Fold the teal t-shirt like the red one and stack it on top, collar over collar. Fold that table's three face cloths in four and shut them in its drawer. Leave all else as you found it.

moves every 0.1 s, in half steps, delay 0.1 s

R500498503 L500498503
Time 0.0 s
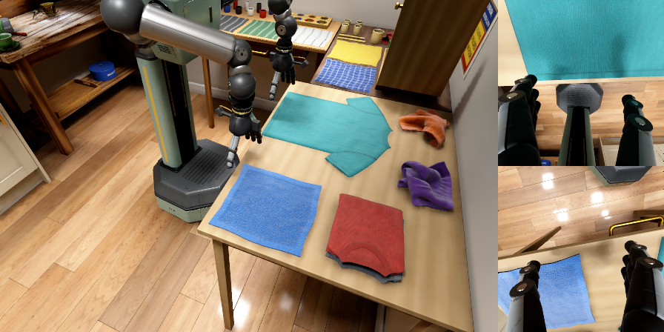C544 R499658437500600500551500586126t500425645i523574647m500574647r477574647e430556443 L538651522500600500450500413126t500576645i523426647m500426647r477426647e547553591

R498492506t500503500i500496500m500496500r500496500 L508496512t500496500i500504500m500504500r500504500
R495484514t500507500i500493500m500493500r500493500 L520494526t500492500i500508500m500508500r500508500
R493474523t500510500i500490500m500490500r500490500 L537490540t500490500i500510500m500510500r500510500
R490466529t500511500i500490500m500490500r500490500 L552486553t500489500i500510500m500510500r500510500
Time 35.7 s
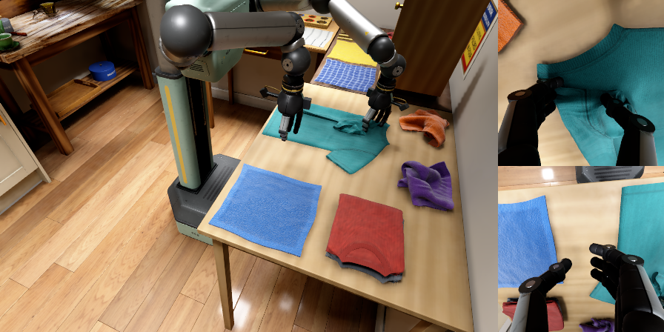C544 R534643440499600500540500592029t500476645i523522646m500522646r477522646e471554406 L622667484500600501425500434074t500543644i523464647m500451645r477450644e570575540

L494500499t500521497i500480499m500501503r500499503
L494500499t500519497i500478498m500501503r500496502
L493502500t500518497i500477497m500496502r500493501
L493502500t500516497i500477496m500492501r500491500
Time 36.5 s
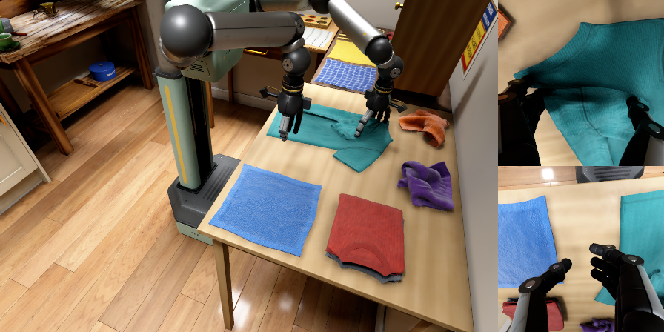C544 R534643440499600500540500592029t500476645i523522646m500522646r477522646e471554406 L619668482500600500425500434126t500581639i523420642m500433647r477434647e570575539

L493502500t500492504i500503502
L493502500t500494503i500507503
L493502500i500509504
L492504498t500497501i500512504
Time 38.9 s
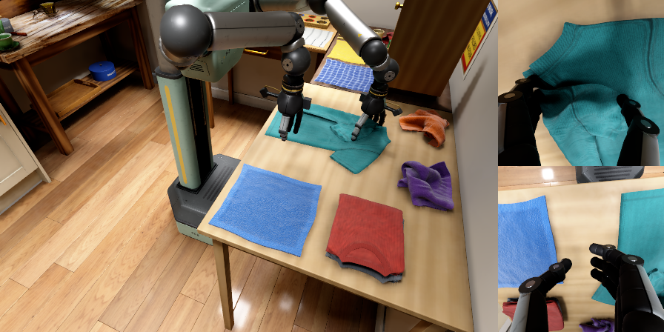C544 R534643440500600500540500592029t500476645i523522646m500522646r477522646e471554406 L613668477500600500425500434115t500567645i523430647m500434647r477434647e567575536

hold
L497480502
L497462502
L498470504
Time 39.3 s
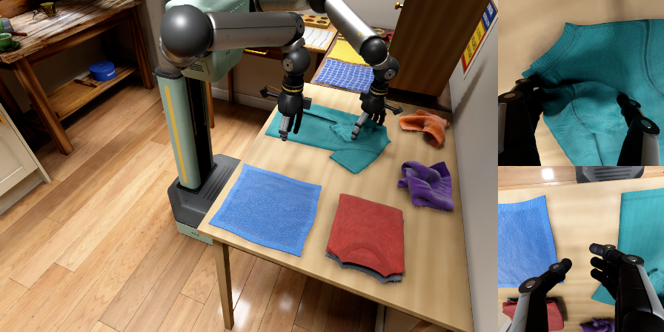C544 R534643440499600500540500592029t500476645i523522646m500522646r477522646e471554406 L613665476500600500425500434115t500567645i523430647m500434647r477434647e567574536

L498488504t500503500i500501500m500497500r500497500
Lt500504500
Lt500503500
hold
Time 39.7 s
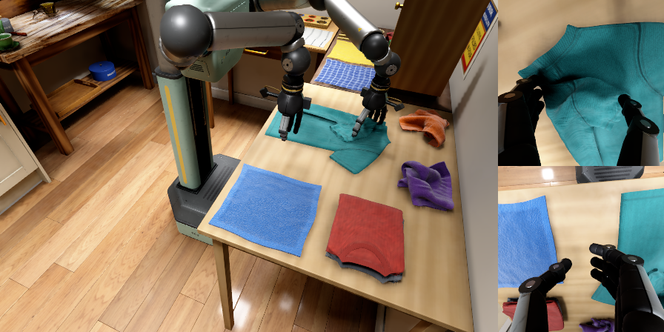C544 R534643440500600500540500592029t500476645i523522646m500522646r477522646e471554406 L613663476500600500425500434121t500570645i523431647m500432647r477432647e567571536

L496492509500498500500t500495500i500503500m500504500r500503500
L493480519500494500500t500491500i500506500m500508500r500507500
L491468531500492500500t500488500i500509500m500510500r500509500
L484458543500488500500t500490500i500510500m500511500r500510500
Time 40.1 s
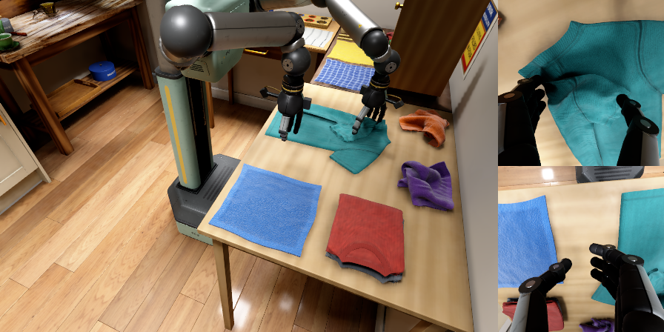C544 R534643440499600500540500592029t500476645i523522646m500522646r477522646e471554406 L612660479500600501427500432110t500565645i523436647m500437647r477436647e567569538

L478458549498486501500t500493500i500511500m500511500r500510500
L476460553500486500500t500495500i500511500m500511500r500510500
L472466553500488500500t500495500i500511500m500511500r500510500
L470470554500488500500t500494500i500511500m500511500r500510500
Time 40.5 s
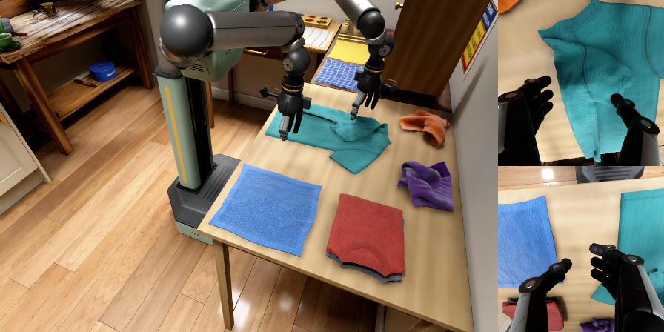C544 R534643440499600500540500592029t500476645i523522646m500522646r477522646e471554406 L608652489500600500434500425088t500556645i523449647m500450647r477448647e572560552

L467476556500488500500t500493500i500511500m500512500r500511500
L466484559500488500500t500492500i500511500m500512500r500511500
L466490559500488500500t500491500i500511500m500512500r500511500
L463492558501488502500t500490500i500512500m500512500r500511500
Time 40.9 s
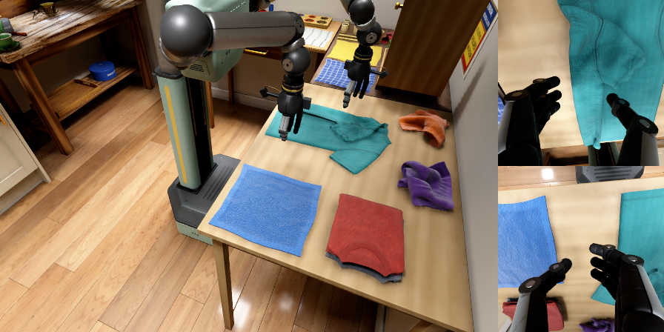C544 R534643440500600500540500592029t500476645i523522646m500522646r477522646e471554406 L601648501500600500441500419068t500549645i523461647m500463647r477460647e575553567

L461494555501490502500t500490500i500512500m500512500r500512500
L459496556500490500500t500491500i500512500m500512500r500512500
L459496556500490500500t500490500i500512500m500512500r500512500
L459496556501492502500t500489500i500512500m500512500r500512500
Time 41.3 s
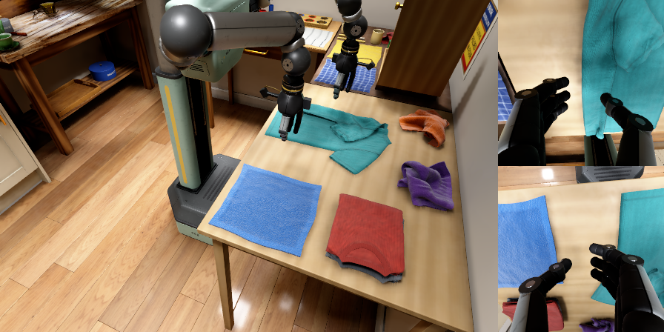C544 R534643440499600500540500592029t500476645i523522646m500522646r477522646e471554406 L592647513500600500448500414044t500539646i523475647m500477647r477474647e577551581

L458496554501492502500t500488499i500508499m500506499r500512499
L457496552500492500500t500488499i500506499m500505499r500507499
L457496552500492500500t500487500i500505500m500503500r500505500
L457498552501494502500t500488500
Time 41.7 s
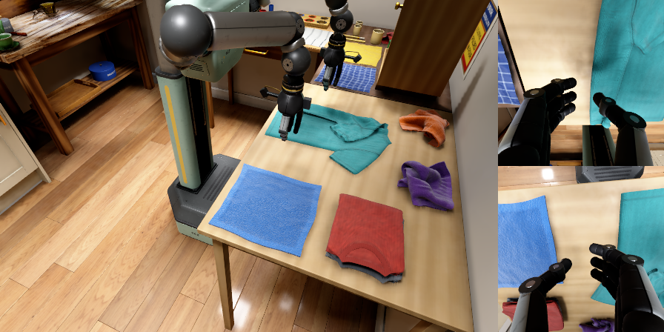C544 R534643440499600500540500592029t500476645i523522646m500522646r477522646e471554406 L583646524500600500454500411023t500527645i523485646m500486646r477485647e577551593

L457498552501494502500t500496500i500501500m500500501r500501500
L456498551500492500500t500494498i500504499m500504499r500504499
L462498545500494500500t500498500i500501500m500501500r500501500e491498539
L472500534500496500500t500495500e491496527
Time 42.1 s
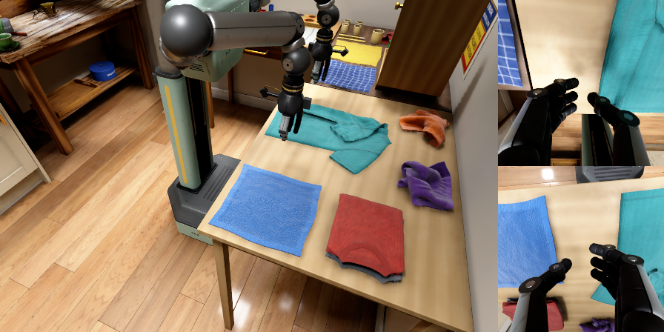C544 R534643440499600500540500592029t500476645i523522646m500522646r477522646e471554406 L574646535500600500458500409012t500518644i523488646m500488647r477488647e576551604

L480500522t500496499i500502499m500501499r500502499
Lt500499500i500499500m500499500r500499500
L497498502501500502500
Lt500499501
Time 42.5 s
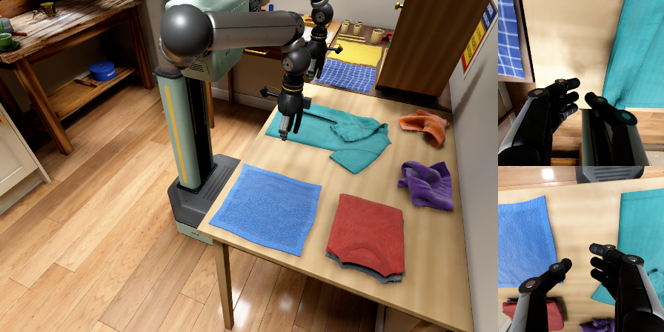C544 R534643440499600500540500592029t500476645i523522646m500522646r477522646e471554406 L571646539500600500460500408008t500515644i523489646m500489646r477489646e574551609

hold
hold
hold
Le490480492
Le478458488
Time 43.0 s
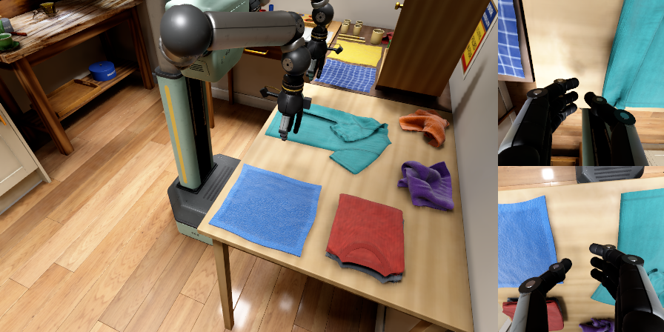C544 R534643440499600500540500592029t500476645i523522646m500522646r477522646e471554406 L571646538499600500460500408008t500514645i523488647m500488646r477488647e574551609

Le472450485
Le468452482
Le467452481
R503498501t500501500i500499500m500499500r500499500 L502500499e468456475
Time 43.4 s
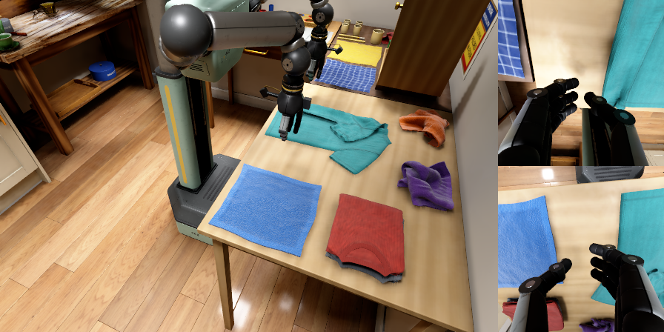C544 R534643440499600500540500592029t500476645i523522646m500522646r477522646e471554406 L571646538500600500460500408008t500514645i523488647m500488646r477488647e568541606

R518500503t500505500i500496500m500495500r500495500 L509502485e486476466
R538504505 L520504468
R561506507t500505500i500496500m500495500r500495500 L534506448
R577508506t500505500i500496500m500495500r500495500 L543508436
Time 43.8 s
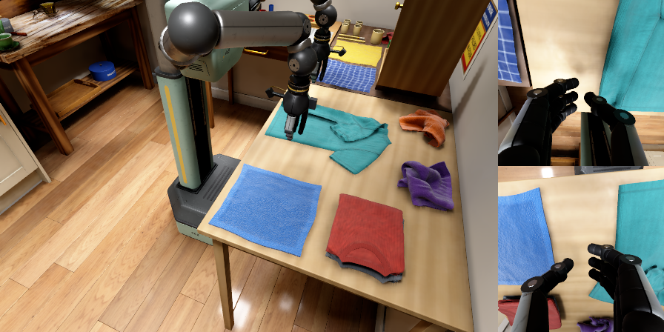C544 R540643441499600500540500592021t500480645i523519646m500519646r477518646e475553407 L574647533500600500460500408008t500514645i523488647m500488647r477488647e565535599

R581510506t500501500i500500501m500500501r500499500 L546508429
R581510506t500506498i500497499m500497499r500497499 L546508429
R581510509t500501500i500499500m500499500r500499500e572500540 L546510429
R581512509t500502500r500499500 L547510431
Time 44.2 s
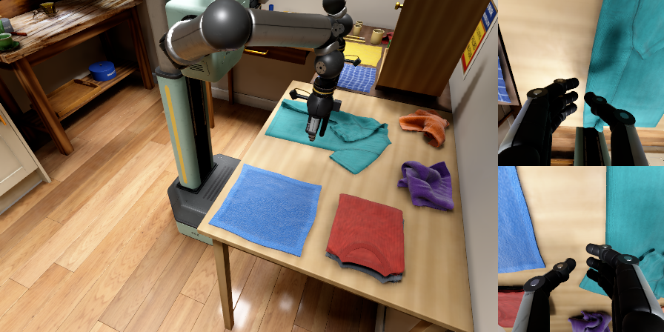C544 R556646441499600500540500592016t500483645i523517647m500516647r477515646e490553413 L584649520499600500460500408008t500514645i523488647m500488647r477488647e568539585

R581512509t500505498i500497499m500496499r500497499 L549510434
R581514509t500511496i500494498m500494498r500494498 L549512434
R582516510t500499500i500501500m500501500r500501500 L551514435e497532424
R580518511t500501500i500499500m500499500r500500501 L554514438
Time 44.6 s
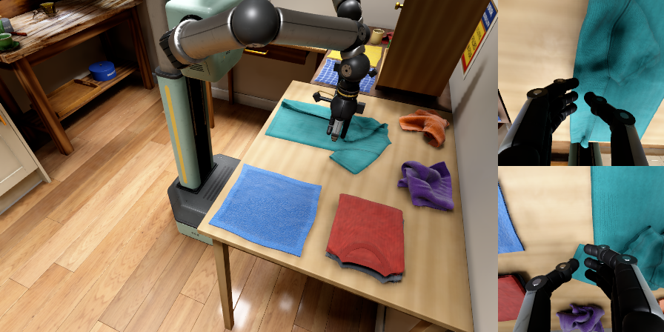C544 R576649443499600500540500592004t500490642i523512645m500512645r477511645e505555423 L596652503499600500460500409008t500514645i523488647m500488647r477488647e570544569

R578520512t500494502i500502501m500502501r500503501 L556512439
R581522513t500496502m500501501r500501501 L557514441
R581526516 L558516442500500500500
R575528515 L556518446
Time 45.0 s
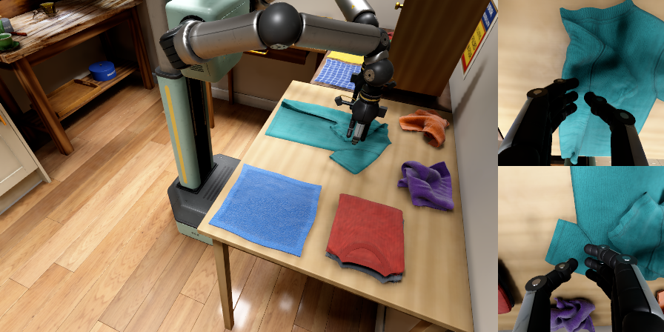C544 R594654446499600501540500592010t500486644i523514646m500513646r477514646e520562436 L609655489499600500460500409008t500514645i523488647m500488647r477488647e569553553

R561540511 L545528455
R497498502500500500500 L497498502500500500500
hold
hold
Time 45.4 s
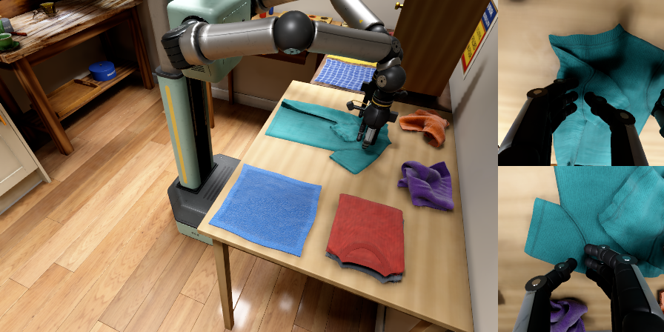C544 R602657447498600501540500592012t500485645i523514646m500514647r477514647e529569446 L615657484498600501460500409008t500514645i523488647m500488647r477488647e567561542

hold
hold
hold
hold
